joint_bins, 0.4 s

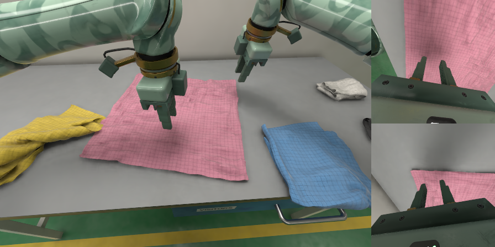R joints 121 27 -86 71 -128 110 95, 710 -175 234, 20 3 -98, -98 -5 -21, 32. L joints 123 22 -82 104 142 -117 22, 514 38 234, 0 -6 -100, 98 -19 1, 32. Torso joints 99. Base. Head 0 48. Camera 269 0 487, 67 0 -74, 0 -100 0

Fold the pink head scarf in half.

130 134 128 151 130 144 150 85 124 149 129 110 129 113 97 86 128 128 128 128 128 128
